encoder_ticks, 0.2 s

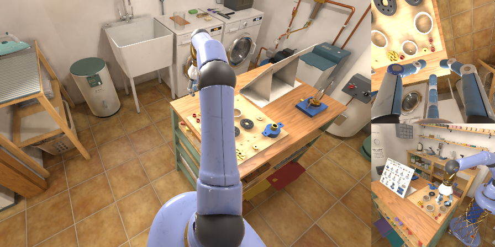R joints 29 49 5 55 -4 77 -71, 595 -268 197, 0 1 -100, 69 72 1, 33, tips 0 -25 146, 21 12 146, -21 12 146. Torso joints 592. Base. Head -29 49. Camera 9 113 754, 58 -32 -75, -48 -88 0
2382,2602,2110,2672,2005,2923,1240,33,0,-25,146,21,12,146,-21,12,146,592,0,0,2048,1723,2602

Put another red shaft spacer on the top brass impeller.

2380,2648,2110,2698,2001,2847,1235,23,0,-20,145,15,9,144,-15,9,144,592,0,0,2048,1723,2602
